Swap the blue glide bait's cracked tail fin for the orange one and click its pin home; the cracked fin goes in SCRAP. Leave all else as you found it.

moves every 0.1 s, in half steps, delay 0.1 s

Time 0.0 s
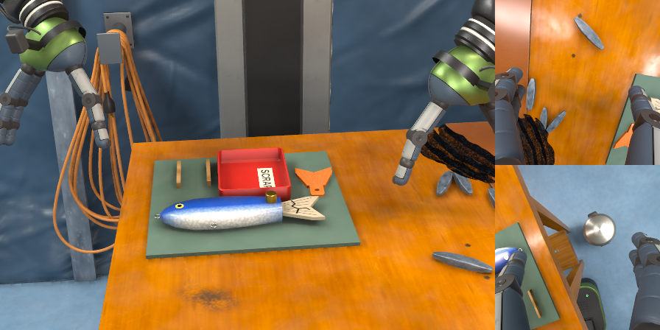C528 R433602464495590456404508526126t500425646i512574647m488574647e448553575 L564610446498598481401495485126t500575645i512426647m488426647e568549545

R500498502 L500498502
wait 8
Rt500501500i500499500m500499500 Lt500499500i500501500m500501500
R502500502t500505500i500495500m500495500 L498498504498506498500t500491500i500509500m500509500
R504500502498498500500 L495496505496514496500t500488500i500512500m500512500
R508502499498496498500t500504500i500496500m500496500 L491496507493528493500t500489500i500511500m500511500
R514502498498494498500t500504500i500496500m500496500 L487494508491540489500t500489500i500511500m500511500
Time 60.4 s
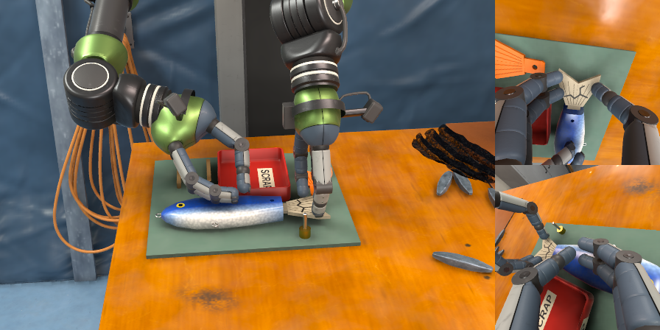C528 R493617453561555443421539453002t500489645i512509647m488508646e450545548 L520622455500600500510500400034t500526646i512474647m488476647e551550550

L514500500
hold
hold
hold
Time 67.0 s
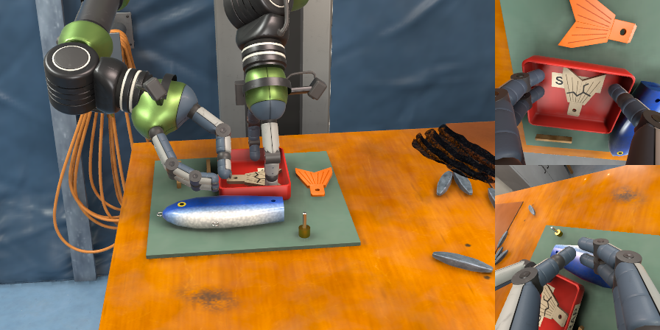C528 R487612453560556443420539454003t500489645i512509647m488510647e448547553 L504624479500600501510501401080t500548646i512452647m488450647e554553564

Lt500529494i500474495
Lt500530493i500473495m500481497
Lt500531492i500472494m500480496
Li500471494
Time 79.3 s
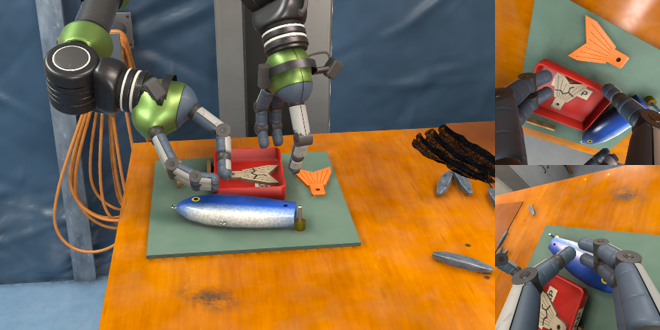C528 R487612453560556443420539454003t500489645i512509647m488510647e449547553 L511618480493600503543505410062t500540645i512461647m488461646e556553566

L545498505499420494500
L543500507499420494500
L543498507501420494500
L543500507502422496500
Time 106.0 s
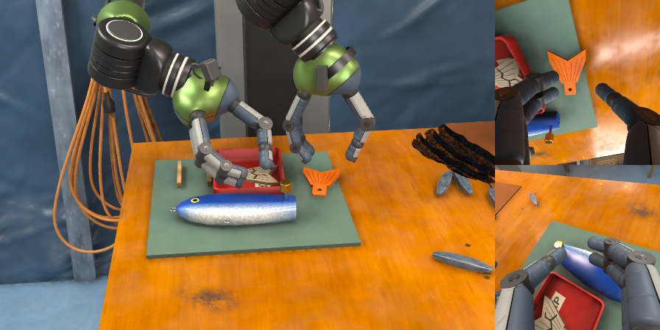C528 R498611455553559439417520447026t500478646i512521646m488521647e453550561 L526617479505600494597494477045t500532645i512469647m488469647e552552559

R500502500514514480500 L492500519506484503500
R500500502505506491500
hold
hold
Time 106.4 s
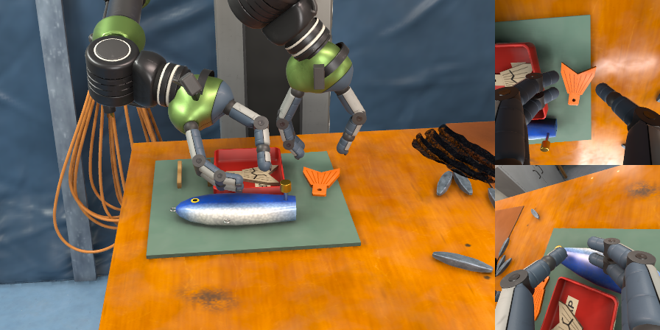C528 R498612455555556439417539461026t500478646i512521646m488521647e452550561 L524617483503600500600497491045t500532645i512469647m488469647e550551557

hold
L502506500
L504514500
L504526500
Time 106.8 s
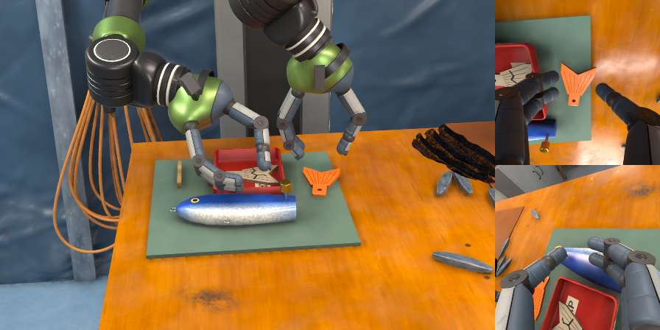C528 R498612455555556439417539461026t500478646i512521646m488521647e452550561 L524618483503600500600497491045t500532645i512469647m488469647e550551557

L504534502500498502500
L502534502
L502528502
L500520502
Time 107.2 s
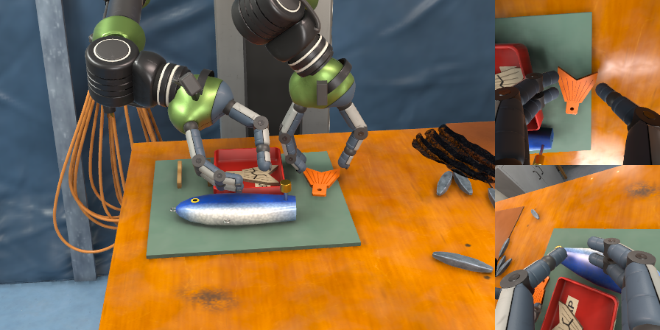C528 R498612455555556439417539460026t500478646i512521646m488521647e452550561 L525624482502600500600498492045t500532645i512469647m488469647e550551556

L500512502
hold
L500502502
hold
hold
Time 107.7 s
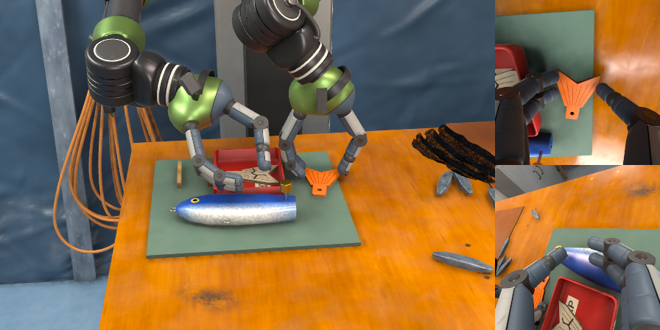C528 R498612455555556439417539460026t500478646i512521646m488521647e452550561 L525626482502600500600498492045t500532645i512469646m488469647e550551556

Rt500505500i500496500m500495500 Lt500495500m500505500
hold
Rt500505500i500496500m500495500 Lt500501500m500505500
Rt500505500i500496500m500494500 Lt500499500i500501500m500501500
Rt500505500i500496500m500495500 Lt500495499i500504500m500504499
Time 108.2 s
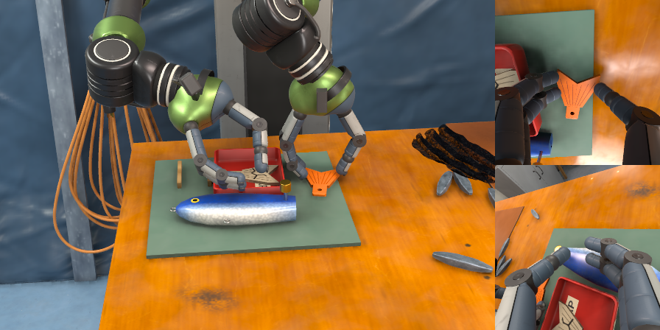C528 R498612455555556439417539460017t500483646i512517646m488516647e452550561 L525626482502600500600498492042t500530645i512469646m488472647e550551556

Rt500505500i500496500m500494500
Rt500504500i500496500 Lt500494499i500505500m500504499
Ri500496500 Li500505499m500504499
Rt500505498i500497499m500496498 Lt500496499m500504499
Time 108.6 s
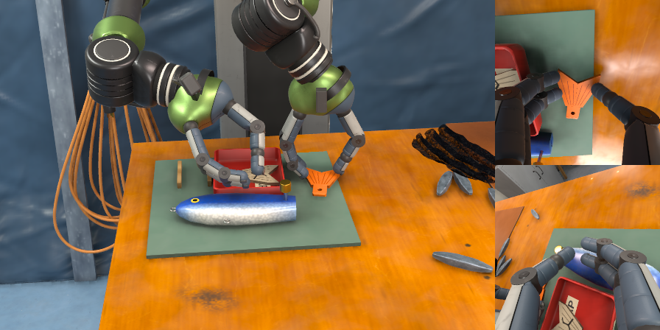C528 R498612455555556439417539460006t500489646i512512646m488510647e452550561 L524626482502600500600498492036t500526645i512471647m488474646e550551556

Rt500501500i500498500m500499500 Li500505499m500504499
hold
Rt500498501 Lt500494499i500506499m500505499
hold
Lt500492498i500507499m500506499
L502500502
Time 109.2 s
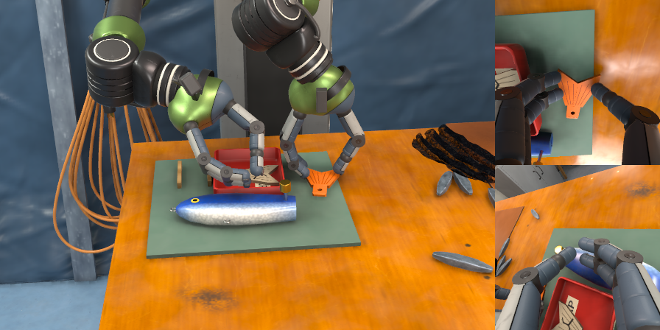C528 R498612455555556439417539460003t500490646i512510646m488509647e452550561 L524625482502600500600498492034t500526645i512473646m488475646e550551556

L502496502t500491498i500507499m500507499
L504490498500502500500
L505482491500504500500
L510478479500516500500
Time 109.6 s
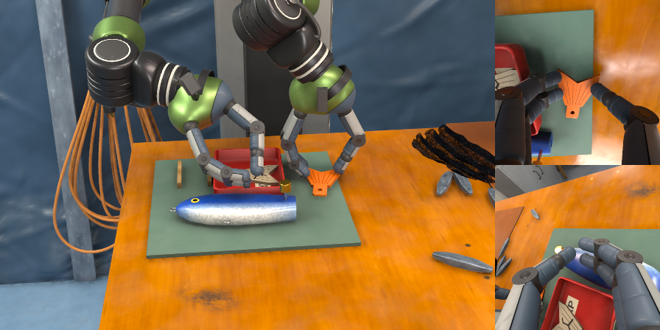C528 R498612455555556439417539460003t500489646i512510646m488509647e452550561 L525625482502600500600498491034t500525645i512472646m488475646e550551556

L514482464500534500500
R500502504 L519488453500556500500
R502508504 L520492447498572500500
R502516502 L520496449498584500500
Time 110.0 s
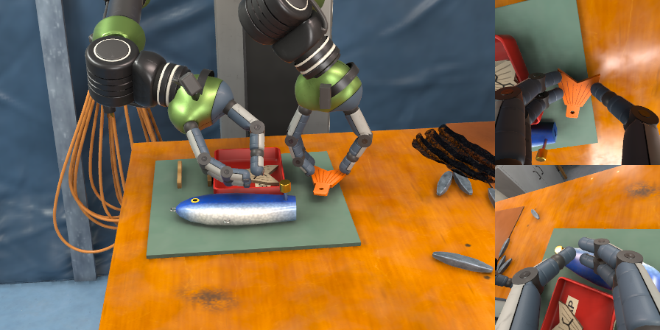C528 R498612455555556439417539460003t500489646i512510646m488509647e452550561 L527622476502600500597498474034t500525645i512472646m488475647e550551555

R502522502 L520496451498588500500
R500526502 L519498455500588502500
R500524502 L519498455500588502500
R500522502 L519498453500588502500
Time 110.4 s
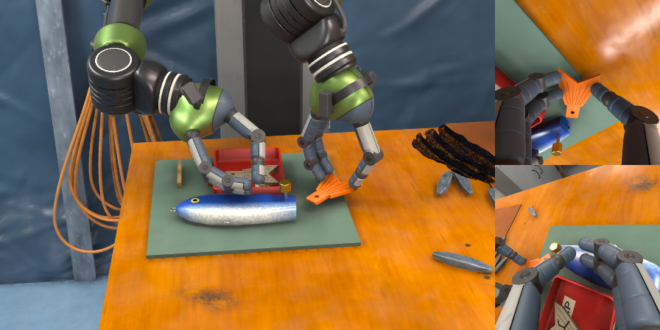C528 R498616455555556439417539460003t500489646i512510646m488509647e453549559 L530622467501600500571499430034t500525645i512472646m488475647e553552557

R500518502 L518498452498588500500
R500520504m500503501 L517500454498582500500
R503520506 L513502456498570500500
R503520508m500507503 L506504465498550500500
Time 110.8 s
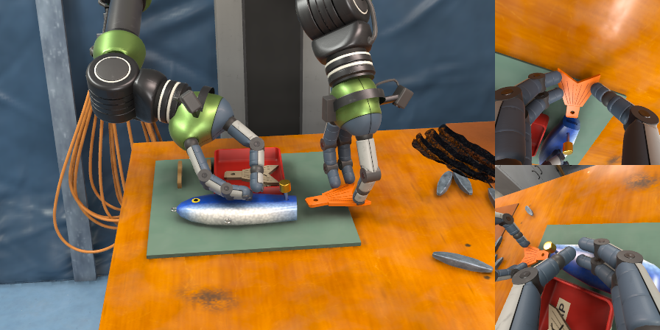C528 R497618454555555438417539460001t500489646i512510646m488504644e452548556 L532622459500600500526500404034t500525645i512472646m488475647e556552557

Rm500509504 L495504476498528500500
Rm500511505 L489502489500512500500
Rm500513506 L488500497
Rm500515506 L492498499
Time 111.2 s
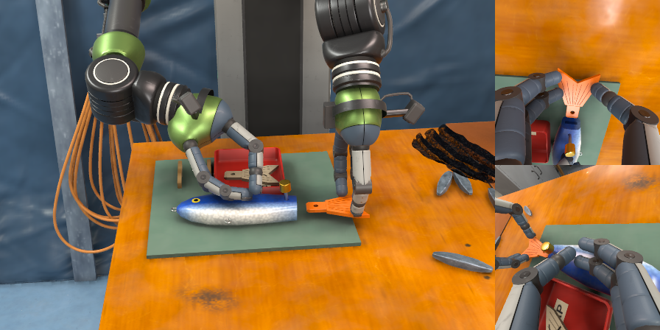C528 R497618454555555437417538460000t500489646i512510646m488502643e452548555 L532623454500600500504500400034t500525645i512472646m488475647e556551553

Rm500516506 L496500500
Rm500518507
Rm500519507
Rm500521508
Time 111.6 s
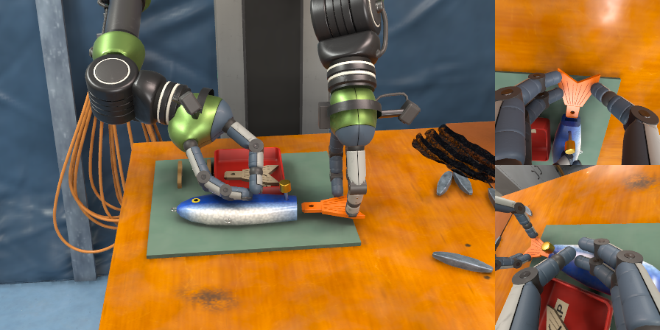C528 R497618454555555438417538460000t500489646i512510646m488503644e452548555 L531622454500600500504500400034t500525645i512472646m488475647e555551553

Rm500522508
Rm500523508
Rm500524508
Rm500526508
Rm500527508 L502502498
Rm500528508
Rm500529508
Rm500530508
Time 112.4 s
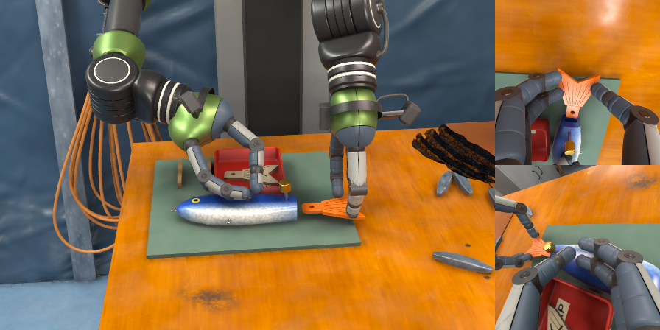C528 R497618454555555438417538460001t500489646i512510646m488504644e452548555 L531623454500600500504500400034t500525645i512472646m488475647e555551552

Rm500531508
Rm500532508 L500498500
Rm500533508 L498498500
Rm500534508 L496498500498502502500
Rm500534508 L492500501
Rm500535508 L488500501
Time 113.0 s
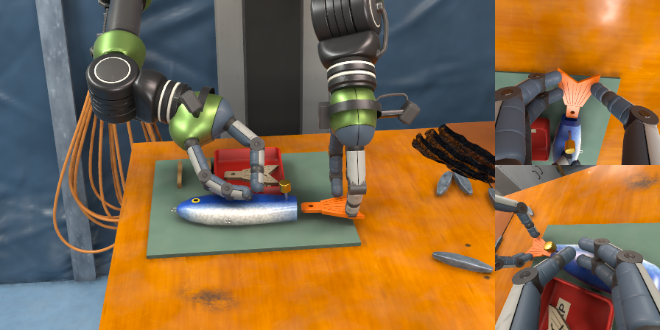C528 R498617454556555438417539460001t500489646i512510646m488505645e452548555 L531622454500600499503499400034t500525645i512472646m488475647e555551553

Rm500536508 L484500500
Rm500537508 L482500500
L480500498
Rm500537508 L478500499
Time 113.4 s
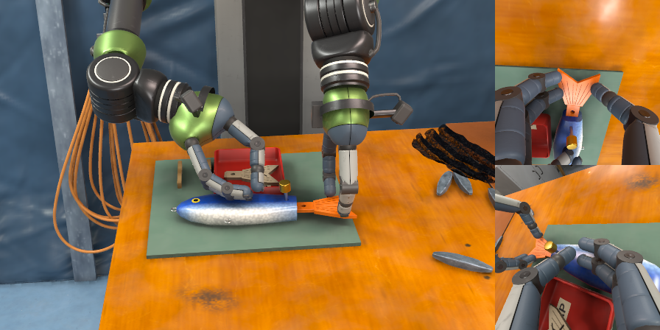C528 R498617454556555438417539460001t500489646i512510646m488506645e452548555 L528622454499600499503499400034t500525645i512472646m488475647e555551553

L476500499
Rm500538508 L476500499
L480500498
Rm500539507 L484500498
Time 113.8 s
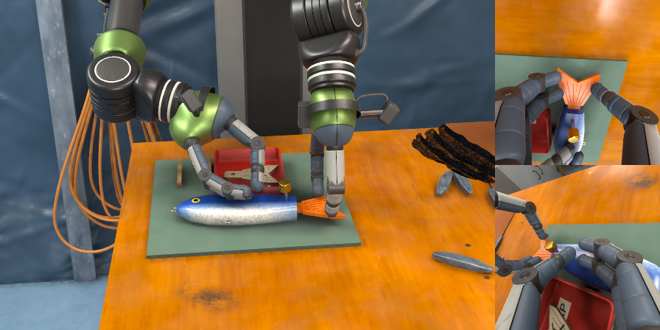C528 R498617454556555438417539460002t500489646i512510646m488506645e452548555 L524622454499600499503499400034t500525645i512472646m488475647e553550552

hold
Rm500539507
hold
Rm500540507
hold
Rm500541507 Lm500507498
Lt500495499i500505499m500504499
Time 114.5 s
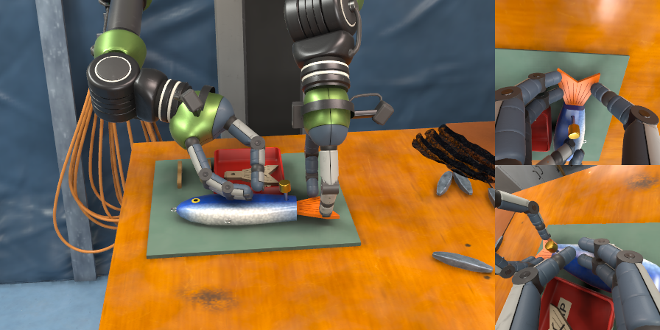C528 R498617454556555438417539460002t500489646i512510646m488507646e452548556 L523622454500600499503499400034t500525645i512472646m488475647e553550551

Lt500502500i500499500m500497500
Rm500542506 Lt500507500i500496500m500493500
Lt500508500i500495500m500492500
Rm500543506 Li500496500
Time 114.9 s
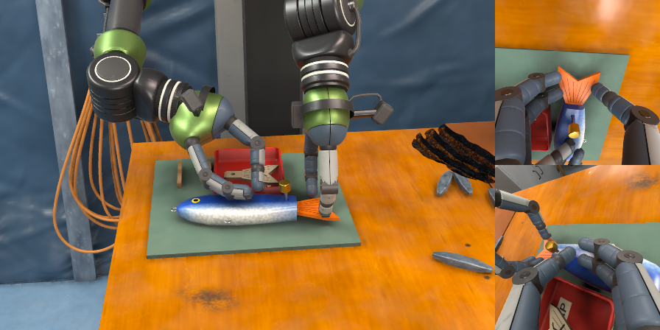C528 R498617454556555438417539460002t500489646i512510646m488507646e452548556 L522622454499600499503499400038t500527645i512472646m488473647e553550551

hold
hold
Rm500543506
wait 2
L500496500
L498490500
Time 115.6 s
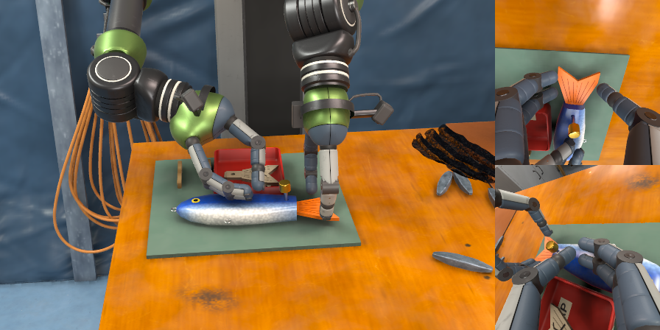C528 R498617455556555438417539460002t500489646i512510646m488508646e452548556 L522622454499600499503499400048t500533645i512468646m488468646e553550551

Rm500544506 L491480505494500499500
L481470510490500499500
L466458522482500498500
L455454531482502498500
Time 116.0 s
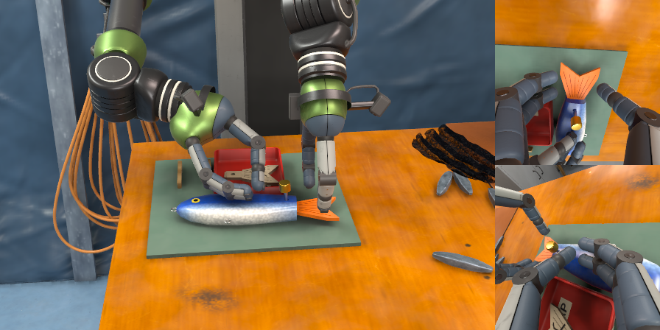C528 R498617455556555438417539460002t500489646i512510646m488508646e452548556 L521619455500600496503496400048t500533645i512468646m488468646e553551553

L448460534496502498500
L447472530512502501500
Rm500544505 L460490521520502502500
L475502511518502500500
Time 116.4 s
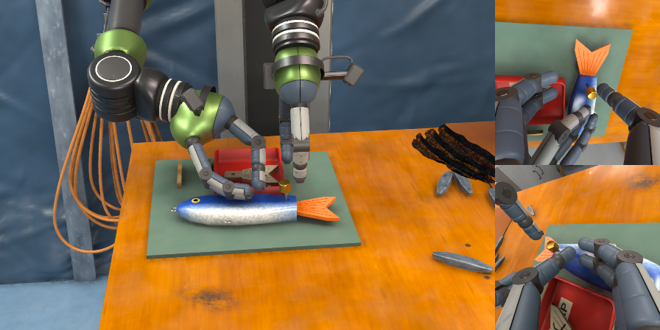C528 R498617455556555438417539460003t500489646i512510646m488508646e452548555 L513612461500600492502492400048t500533645i512468646m488468646e553552558

L491510505
Rm500544506 L498512504
L502514504
L502516502
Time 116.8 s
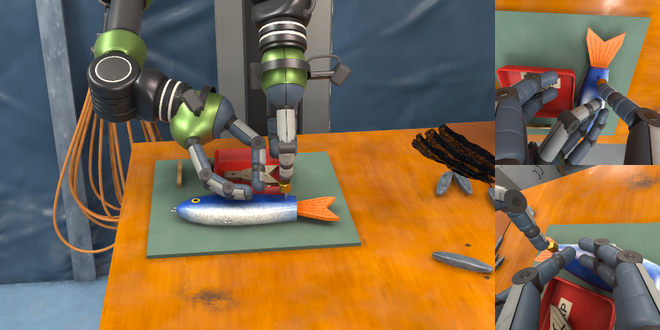C528 R498617455556555438417539460002t500489646i512510646m488508645e452548556 L510613463500600499501499400048t500533645i512468646m488468646e551551556

R498518504 L502522502t500500501
R498512504 L500530500
R496502502 L500536502
R492492503m500541505 L498534500
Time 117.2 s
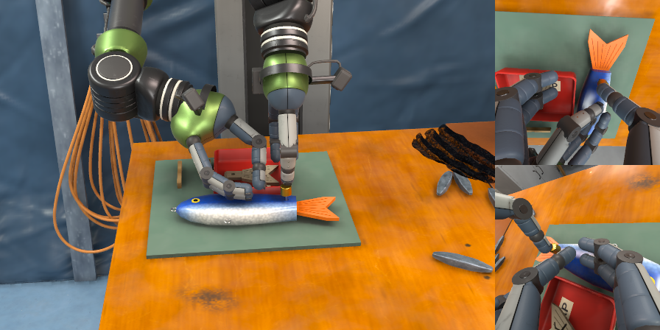C528 R498617455556555438417539460004t500489646i512510646m488510646e453548556 L511615464500600499501499400048t500533645i512468646m488468646e552551556

R488490501 L498536504504500502500t500502501
R488492499m500530502 L499538506t500504502
R492496499m500520501
Rm500512501 Lt500506502
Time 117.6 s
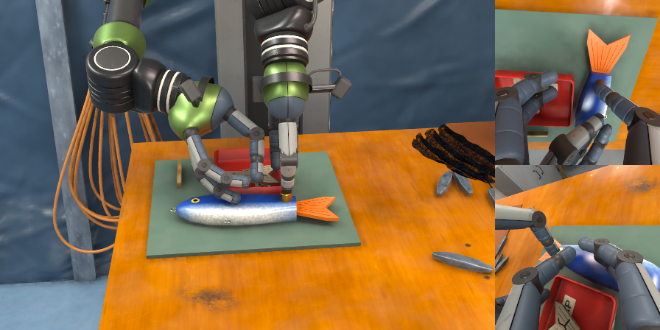C528 R497614455556556438417539460014t500489646i512510646m488531651e452549559 L511617463500600497502497400045t500530644i512468646m488468646e552551556

Rm500503501
Rm500497500 Lt500507502
Rm500491500 Lt500508503
R498504500t500494500i500505500m500493498 L499524506t500513503i500497500m500497500
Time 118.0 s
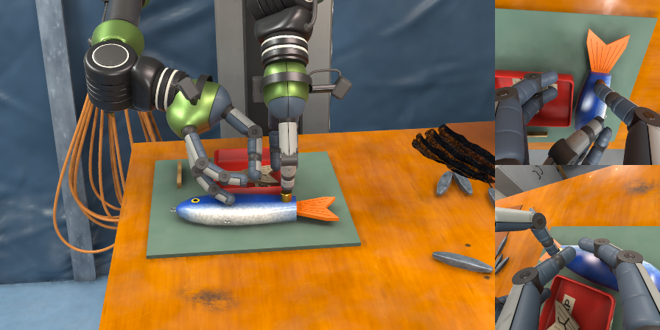C528 R497614455555556438417538460016t500489646i512510646m488534652e452550559 L511617463500600496502496400045t500529644i512468646m488468646e552552557

R498496502t500486500i500514500m500501496 L499518506t500524502i500488500m500488500
R498484502t500479500i500521500m500507495 L500508504t500531500i500485500m500485500
R493468509t500477500i500524501m500511497 L505490505504502502500t500532499
R486452516i500517500m500507498 L511468507498502504500t500521498
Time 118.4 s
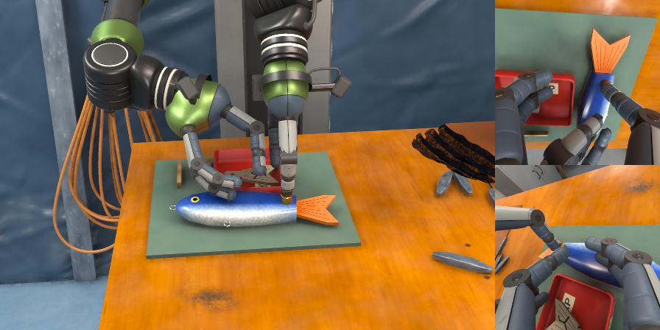C528 R497613456555556438417539460032t500477646i512521646m488531648e452550560 L510617463500600497502497400070t500545646i512459647m488458647e552552557

R475434531 L522438516487500508500t500503500
R465420544 L532426528477500511500t500490501
R456420556 L541426537467500514500t500486501
R451426558 L545432541462500517500
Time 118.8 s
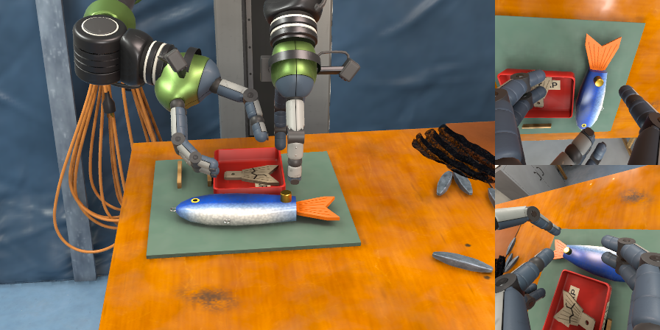C528 R493603459555557439417539461060t500461646i512538647m488538646e452552570 L513609465496600491502492400090t500560645i512453646m488453647e556553564

R454440552 L549444541458500519500t500495500
R461454541500500498500 L549454541458500519500
R473470527 L545462537462500517500
R482482516 L536466532465500514500
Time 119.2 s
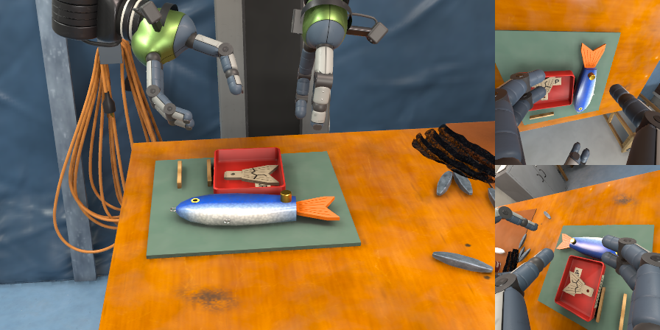C528 R485592469555556439417539460060t500461646i512538646m488538646e451554581 L521599471486594468504469405080t500550645i512453646m488452646e566554583

R491492511 L527474525475500511500
L518482518483500508500
L509490511491500505500
hold
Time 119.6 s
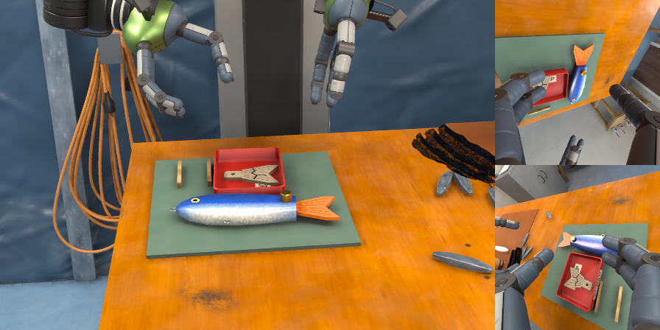C528 R482590471556556439417539460060t500461646i512538646m488538646e452554583 L526593475479586454507454412080t500550645i512453646m488452646e571551596

hold
hold
hold
R500498502
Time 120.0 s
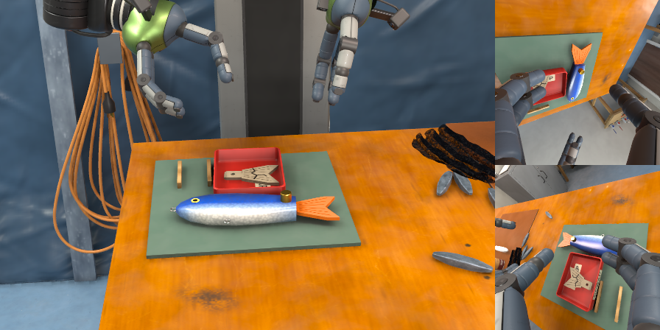C528 R482590471556556439417539460060t500461646i512538646m488538646e452554583 L527593476478585452507452412080t500550645i512453646m488452646e571551598

hold
L500498504
hold
L500500504
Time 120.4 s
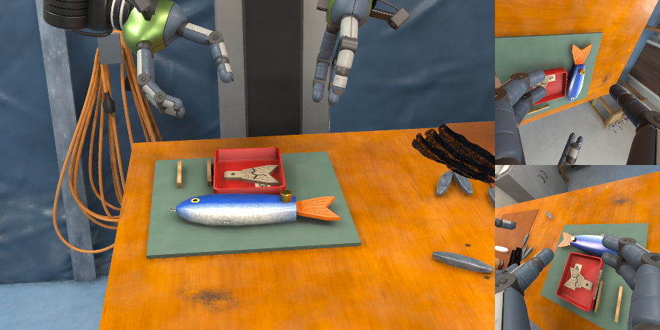C528 R482590471556556439417539460060t500461646i512538646m488538646e452554583 L527593476478585452507452412080t500550645i512453646m488452646e571551598

hold
hold
hold
hold
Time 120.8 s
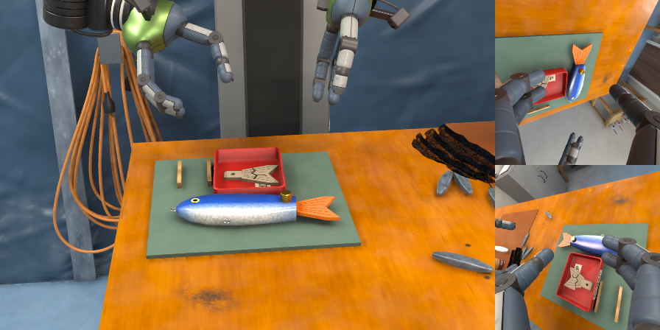C528 R482590471556556439417539460060t500461646i512538646m488538646e452554583 L527593476478585452507452412080t500550645i512453646m488452646e572551598

done
